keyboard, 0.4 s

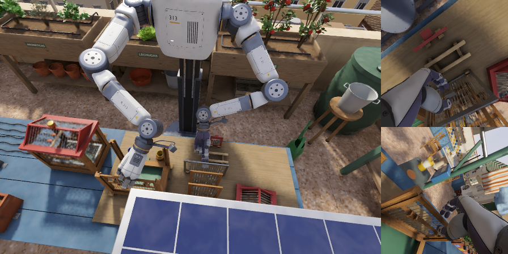R -212 701 262, -45 89 -8, -16 -16 -97, 26, tips 15 26 125, 24 68 126, 6 67 125, -10 40 66, -21 39 59. L 99 832 413, 0 27 -96, -1 -96 -27, 23, tips 15 -27 124, 24 -66 125, 6 -65 125, -10 -40 66, -21 -39 60. Base. Camera 923, 2 81 59, 100 -3 0

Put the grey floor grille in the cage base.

L> f12 s20 x12 thumb 0 -6 0 index 0 7 0 middle 0 6 0
